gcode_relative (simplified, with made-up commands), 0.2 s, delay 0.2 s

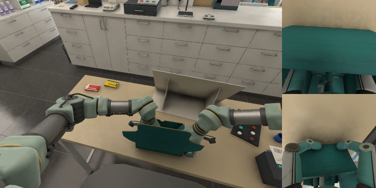R 426 -101 14, -11 29 -95, -87 43 24, 44, tips 0 -30 134, 26 15 133, -26 15 133. L 443 40 0, -4 -17 -98, 82 56 -13, 0, tips 0 8 128, 6 -5 129, -7 -4 130. Base. Camera 104 19 667, 68 16 -71, 23 -97 0

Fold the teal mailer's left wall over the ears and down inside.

T1 G91 G1 X0.5 Y-0.7 Z-1.7 A-5.0 B-0.6 C-0.1 S18.7
T1 M100 (thumb) 0.0 6.5 -2.7
T1 M100 (index) -8.3 -4.1 -4.7
T1 M100 (middle) 8.2 -5.4 -4.9
T2 G91 G1 X0.1 Y0.3 Z0.0
